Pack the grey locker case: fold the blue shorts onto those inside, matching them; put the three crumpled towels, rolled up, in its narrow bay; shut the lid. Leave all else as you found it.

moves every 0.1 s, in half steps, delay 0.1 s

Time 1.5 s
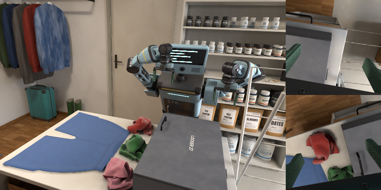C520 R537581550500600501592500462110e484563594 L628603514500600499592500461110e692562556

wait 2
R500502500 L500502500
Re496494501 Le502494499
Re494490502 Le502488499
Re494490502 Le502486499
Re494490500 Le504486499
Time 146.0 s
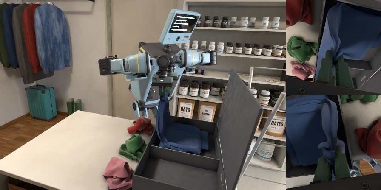C520 R531592498506599489405509531007e451550510 L541593527497594465595491469006e616542571

hold
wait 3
R513508496501500502500 L513508496
R527516491 L526518489501500502500
R532522487501500504500 L534522487501500504500
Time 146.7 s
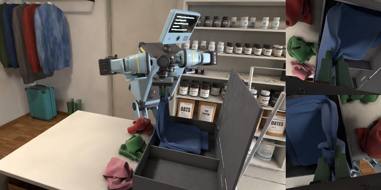C520 R532593498506599489405509531007e452549509 L541593527497593465595491469006e617543571

R532522487 L534522487e530510507
R532522487499500503500 L532522487501500502500
R532522487499500503500 L532522487501500502500
R534526487501500504500 L534526487501500504500
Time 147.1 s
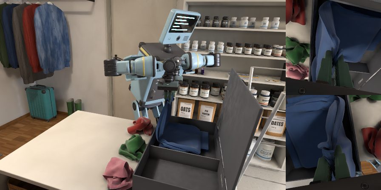C520 R539597495504599489405507531007e459550506 L549598524495594465595493469006e623546572

R535526486501500504500 L535526486
R535526486501500504500 L537528486501500504500
R535526486e541500491 L538528488
R538528488501500502500 L538528488501500504500
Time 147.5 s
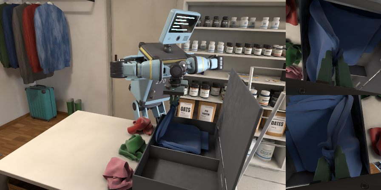C520 R547603492501600490405504531007e468551503 L556604521493594466595495469006e629550574

R540530487501500504500 L540530487
R540530487 L542530486501500504500
R539532485501500502500 L540532487
R539534485501500504500 L540532487501500504500e523518511
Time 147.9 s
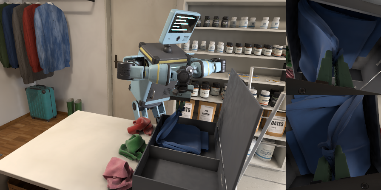C520 R556610489499600491405502531007e478553501 L565611518491594467595498468006e636556576

R540534487 L540534487
R542532486499500504500 L542534486501498504500
R540534487499500504500 L540534487502500506500
R538534488501498504500 L540532487502500506500
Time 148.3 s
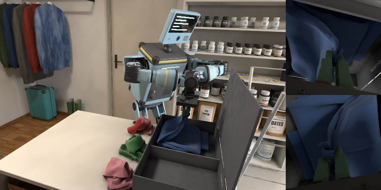C520 R564617486496600492405499532007e489556500 L574618515489594467595500469006e642561579

R536534488501500504500 L538534488501500504500
R536532488501500504500 L536534488501500504500
R534532489501500504500 L534534489502500506500
R532534489501500504500 L535532491
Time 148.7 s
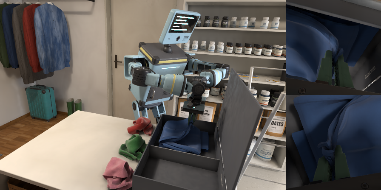C520 R573625483493600493405496531007e500560501 L582626512486594469595504469006e646566582

R530534490499500504500 L531532492501500504500e512516511
R527532491500500506500 L527532491502500506500e509516510
R525532492502500506500 L525532492502500506500
R523532493502500506500 L523532494502500506500
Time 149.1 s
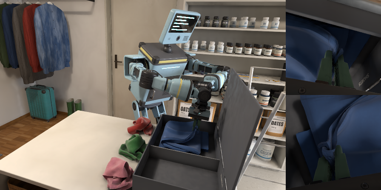C520 R579632481490599494405492531007e510565503 L589633510483594470595507469006e649571584

R521534493502500506500 L520532496501500508500
R519532494502500506500 L519532494501500508500
R516530497500500506500 L517530494502500506500
R510518497 L510518497
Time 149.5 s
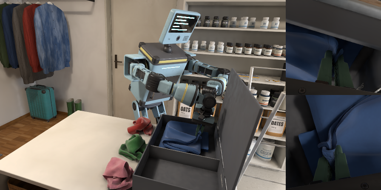C520 R584640480485599496406487531007e520570506 L594640508478593471594513469006e650576587

R504508499
L500500500
hold
hold
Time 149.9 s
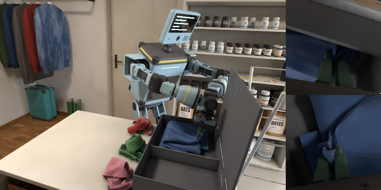C520 R585642480484599495406486531007e523572508 L595643508477593471594514469006e650578587

R502502493501500496518 L503504495499498498518
R504504488500500494500 L503506491500498494500
R503504491 L501504491
R503500495499500496540 L503500495499500496536
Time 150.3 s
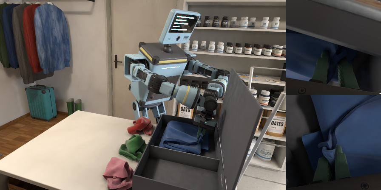C520 R586643478486599496406488531007e522572508 L595644507479593471595512469024e649578586

R511494494498498492540 L511494496498500492500
R518490492496500487533 L519488494496500487500
R515492495497500490500 L513492494
hold
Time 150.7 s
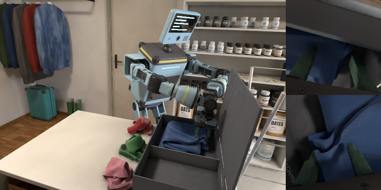C520 R588642477492599494405495531055e521572507 L598642506485594469595505469060e649576585

L502500499
hold
hold
hold
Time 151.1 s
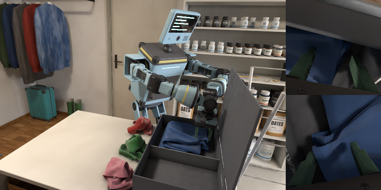C520 R589641477494600493405496531059e521572507 L598642505486594469595504469060e649576585

R500474500499500496503 L500476500499500496500
R500450500498500492504 L500450500498500492503e501462497
R497438499497502490500 L498438501497502490500e501454497
R496446501498502492500 L495446504498502492500e499462496
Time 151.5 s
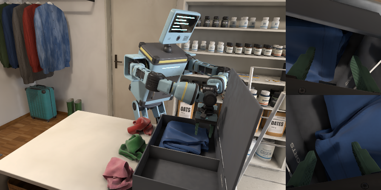C520 R589634477497600492405500531063e518568506 L599635505489594467595500469063e649572585

R496448501498498494500 L494450502498500492500
R496448501498496494500 L496450501498500494500
R488452502499492498500 L491456505499502498500
R482452502501488502503 L487456506500504500503
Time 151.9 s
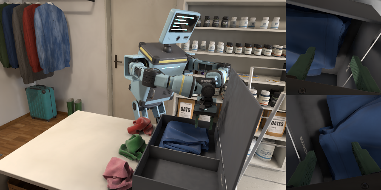C520 R588623477502599490405505529063e512562504 L597624506493594466595495468063e649564585

R472452503501486504500 L482460510
R462452506501484504500 L477460514501502502500
R451452505501482504500 L470458516501504502500
R443452506501482504500 L468460519501504502500
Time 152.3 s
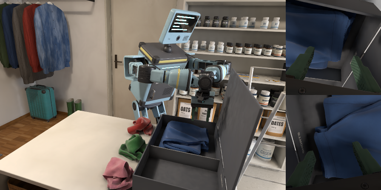C520 R581612478501600491402502518066e506556502 L593615508492594466594496466066e649560585

R435454507501484504500 L464462520e493470498
R429456509501484504503 L463464521503502501503
R425456508501482504500e429474500 L463464521503504501500
R422458507501482504500 L463466523501504502500
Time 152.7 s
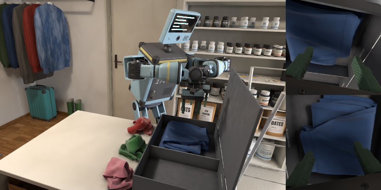C520 R566602479499600491400500505069e492551501 L585606513490594467593497464069e647554584

R423464509502482506500 L467468521501504502500
R423468510502482506500 L470468518501504502500
R427472509503480503500 L475470514503504501500
R429478509503478503503 L479472513503506501503
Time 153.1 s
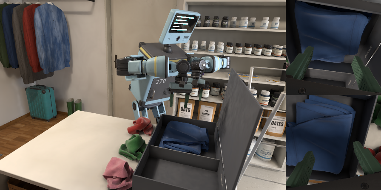C520 R549594481498600492401497490069e476548502 L578599517488594468592499461069e645550583

R431480508503476503500 L483474512502506499500
R433480507504472501500 L483474512503506497504
R433480507504472501500 L483474512503506497500
R434482509504474501503 L485478511503506497500
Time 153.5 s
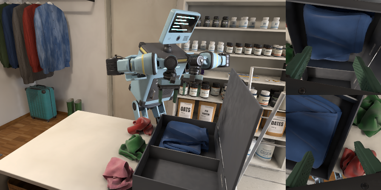C520 R534589483499600494404497471072e462548506 L574593520488595470590498457074e643547583

R435484509504474501500 L489480510501506497500
R435486509503474501500 L490480509501506497500
R437488508503476501500e450504527 L490482508503506497500
R437488508504478501500 L490482508503506497504
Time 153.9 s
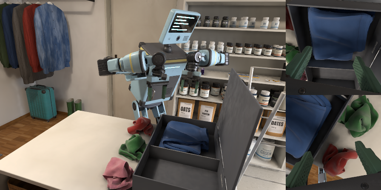C520 R519586485499600496412497452075e449550510 L572589522488595472588497453074e641544582

R439490507504478499500 L492484507501506497500
R441492507502478499503 L492486507501506497503
R441494507503478501500 L494486506503506497500e494484502
R444494508503478501504 L496488506503506497500
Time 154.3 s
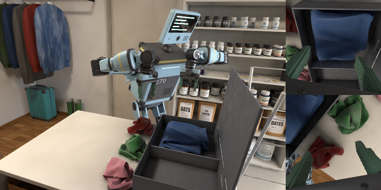C520 R506584486500600498421499438079e439552517 L570585524489596474586496449079e639542581

R444496508504480501500 L496490506501504497500
R447498507504482501500 L497490503501504497500
R468500504503488501500 L499496503
R490500501500496500500
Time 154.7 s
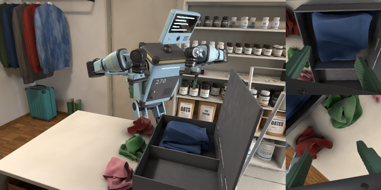C520 R494583488501600500431501427080e431556522 L569583525490597476584495446079e638540581

hold
hold
R506516506498498501500
R511532515497494499497
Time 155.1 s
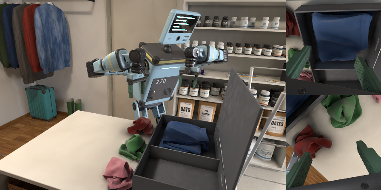C520 R494583488501600500432500427080e430557523 L569583525490597476584495446079e638540581

R515540520499492496500 L500500500
R517540520498490494500
R518542522498490494500
R518542522499490496500
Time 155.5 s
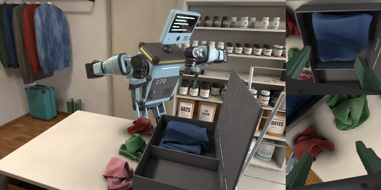C520 R498592492503600498437501422077e428559525 L569583525490597476584495446079e638540581

R518544523497490497500
R519548525496490495496
R519550525498490494500
R521550527498488494500
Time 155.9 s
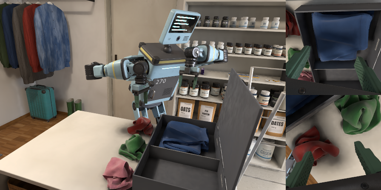C520 R502603498506600497443501418073e426561526 L569583525490597476584495446079e638540581

R521550527496488495500
R521552527496488495497
R521552527498488494500e498502501
R521552527498490494500
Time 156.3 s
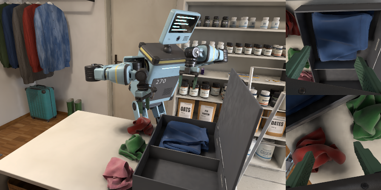C520 R506614503510599495451501413070e426564527 L569583525490597476584495446079e638540581

R521548525496490495500
R519548525496488495497
R518544523498490494500
R518542523499490496500
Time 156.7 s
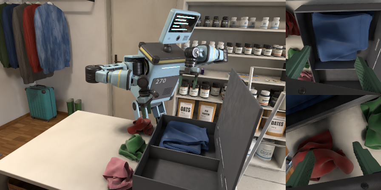C520 R511625509514599494458501409067e426565526 L569583525490597476584495446079e638539581

R518542523499490496500
R518540522498492494500
R515538520496492495500
R514534517497492497497
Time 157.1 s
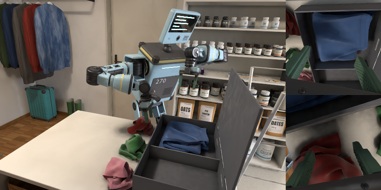C520 R515634514518598494464500407067e428567524 L569583525490597476584495446079e638539582

R509520510
hold
hold
R498500501
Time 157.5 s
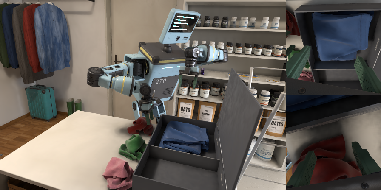C520 R516638515519598493467500406064e430568523 L569583525490597476584495446079e638539582

hold
hold
hold
R502516499
R502532499
